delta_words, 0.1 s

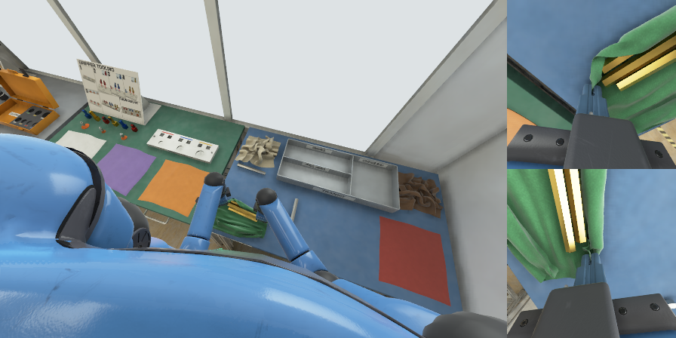R 47 873 264, 0 100 0, 32 0 95, 2. L -148 879 335, 1 100 0, 33 0 -94, 2. Base. Camera 896, 0 86 51, 100 0 0

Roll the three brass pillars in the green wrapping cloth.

R right 1 up 1 away 3 close 2 L right 1 up 1 away 3 cw 1 close 2 B500500500
